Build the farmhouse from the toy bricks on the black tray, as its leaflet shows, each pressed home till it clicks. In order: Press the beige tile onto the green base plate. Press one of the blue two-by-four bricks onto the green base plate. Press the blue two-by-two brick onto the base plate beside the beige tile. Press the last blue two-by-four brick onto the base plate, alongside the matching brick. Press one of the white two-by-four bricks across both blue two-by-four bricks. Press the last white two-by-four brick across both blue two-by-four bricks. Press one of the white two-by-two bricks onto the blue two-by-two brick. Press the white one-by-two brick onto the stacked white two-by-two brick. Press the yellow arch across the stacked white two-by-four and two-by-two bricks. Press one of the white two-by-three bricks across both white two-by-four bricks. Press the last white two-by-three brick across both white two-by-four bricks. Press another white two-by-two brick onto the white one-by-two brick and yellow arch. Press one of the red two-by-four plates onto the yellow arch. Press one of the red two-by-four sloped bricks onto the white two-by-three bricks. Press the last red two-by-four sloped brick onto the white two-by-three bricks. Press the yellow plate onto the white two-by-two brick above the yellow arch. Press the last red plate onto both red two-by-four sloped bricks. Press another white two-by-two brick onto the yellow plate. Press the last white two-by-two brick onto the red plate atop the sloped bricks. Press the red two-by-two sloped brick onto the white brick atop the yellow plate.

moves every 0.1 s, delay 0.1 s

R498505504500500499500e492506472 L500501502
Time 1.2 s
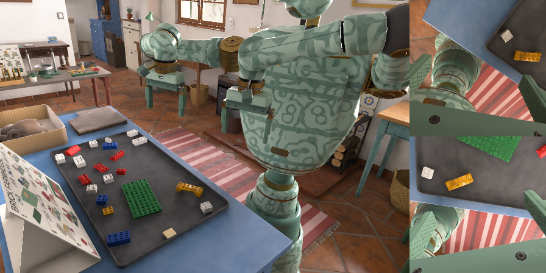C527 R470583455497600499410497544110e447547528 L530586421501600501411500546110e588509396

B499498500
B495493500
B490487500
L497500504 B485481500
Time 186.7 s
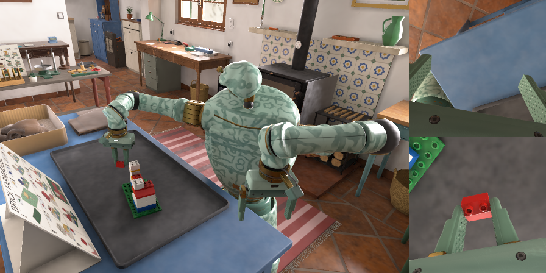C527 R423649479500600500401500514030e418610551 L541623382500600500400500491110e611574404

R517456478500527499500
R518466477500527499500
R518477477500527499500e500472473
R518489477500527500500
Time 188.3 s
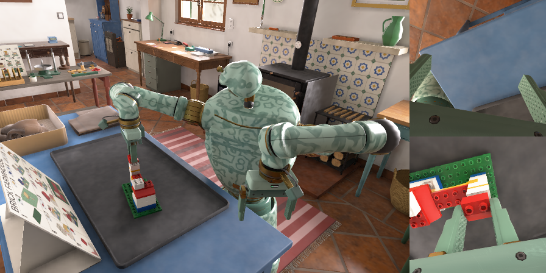C527 R440632458500600500454500589030e417593525 L541623381500600500400500491110e611574404

R501505503501500500500
R501505501
R501505500
R501505501
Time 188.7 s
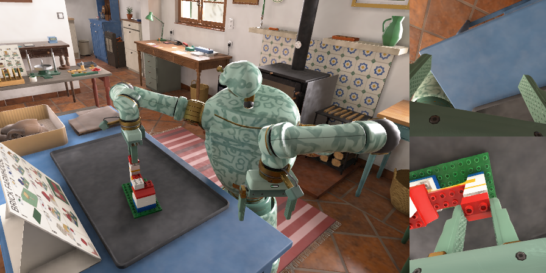C527 R440633459500600501454499589030e417594526 L541623382500600500400500491110e611574404

R500507501
R500510500
R501511501
R501511501
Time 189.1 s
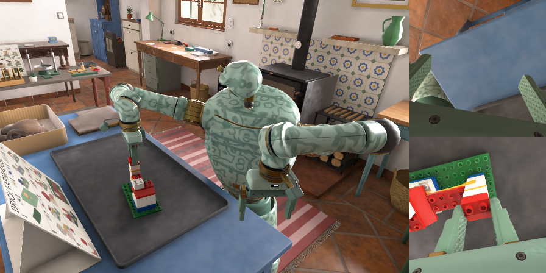C527 R440635459500600501454499589030e417595526 L541623382500600500400500491110e611574404

R500512501
R500511501
R500507501
R501503501
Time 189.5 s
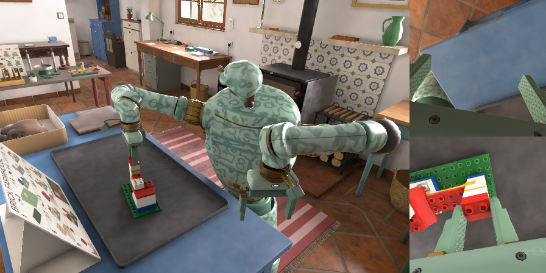C527 R440635459499600501454499589030e417595526 L542624382500600500400500491110e611574404

R501502501
hold
hold
hold
R501502501500499500510
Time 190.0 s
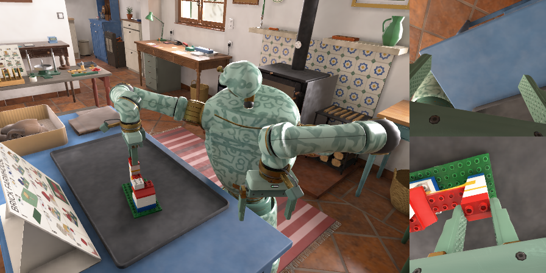C527 R440635459500600501454499589030e417595526 L541623382500600500400500491110e611574404

R501502501500499500508
hold
R500501500
R500499500
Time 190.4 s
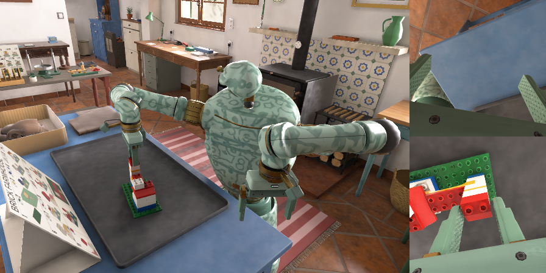C527 R440635459500600501454499589038e417595526 L541623382500600500400500491110e611574404

R500491500
R499482501
R495482503
R487487506500500500522
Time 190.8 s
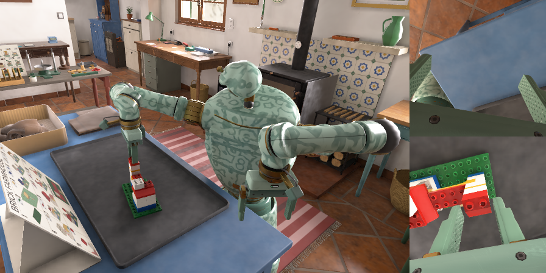C527 R440630459500600501454499589038e417592526 L541623381500600500400500491110e611574404

R473494512
R461499517
R453504520
R450508521
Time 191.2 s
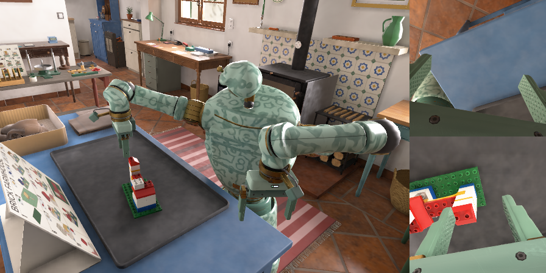C527 R429627463500600500454500589060e417594532 L541623381500600500400500491110e611574404

R455512520
R463514516
R474515511
R484514507
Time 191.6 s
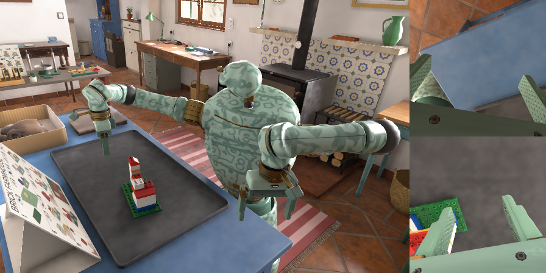C527 R410631470501600500453500589060e416600539 L541623382500600500400500491110e611574404

R493509503
hold
hold
hold
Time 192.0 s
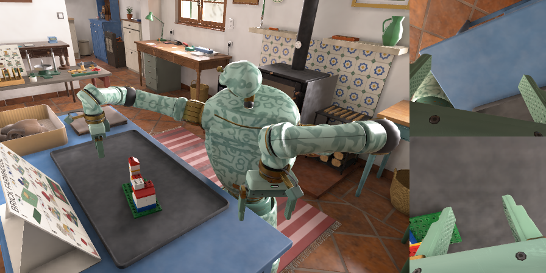C527 R406635472500600501453500589060e416602540 L541623382500600500400500491110e611574404

hold
hold
hold
hold
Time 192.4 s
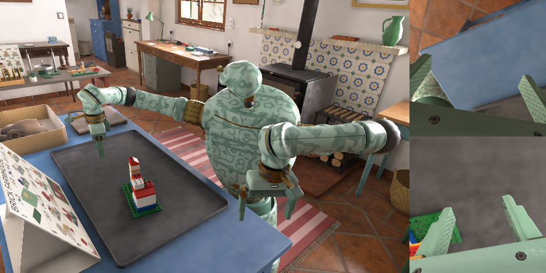C527 R406635472500600501454499589060e416602540 L541623382500600500400500491110e611574404

hold
hold
hold
hold
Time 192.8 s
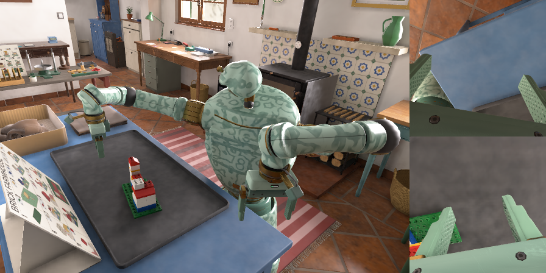C527 R406635472500600501454499589060e416602540 L541623382500600500400500491110e611574404

done
